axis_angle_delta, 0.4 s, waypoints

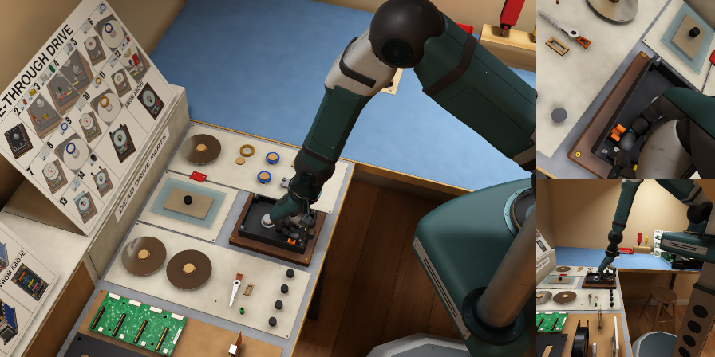R 319 318 29, -31 -32 -90, 61 66 -44, 0, tips 17 36 106, 19 51 108, 7 44 65. Base. Camera -340 606 1145, 59 -19 -79, -31 -95 0

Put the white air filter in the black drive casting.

position: -0.4 -0.5 0.2; rotation: 0.59 0.80 0.14 0.1; gripper: 0.5; thumb: 0.0 -0.6 0.1; index: -0.1 0.7 0.0; middle: 0.0 0.0 0.1
base: 0.0 0.0 0.0
